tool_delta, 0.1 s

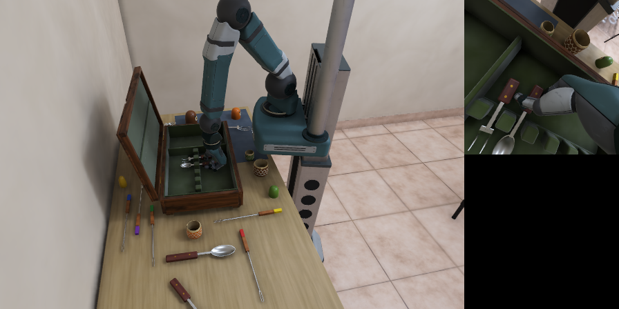R -98 807 904, -57 82 4, 82 57 -2, 0, tips 65 36 114, 20 42 116, 5 40 64. Base. Camera 842, 0 63 78, 100 0 0

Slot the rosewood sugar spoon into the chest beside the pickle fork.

R500496492t506500497i501508505m500500500 B500500500
